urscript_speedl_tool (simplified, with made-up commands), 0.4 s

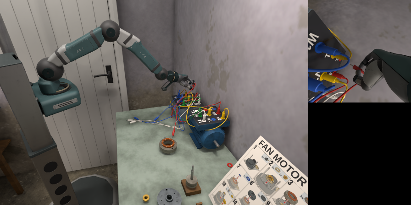R 237 475 1031, 79 51 -35, 44 -8 89, 0, tips 19 37 105, 18 57 107, 7 45 63. Base. Camera 657, -2 49 87, 100 3 0

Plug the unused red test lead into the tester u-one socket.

speedl(in_tool([0.024, 0.030, 0.030, -0.06, -0.05, 0.13]), a=5)
rq_move(255)
set_thumb([0.000, 0.000, 0.000])
set_index([0.000, 0.000, 0.000])
set_middle([0.000, 0.000, 0.000])
set_base([0.000, 0.000, 0.000])
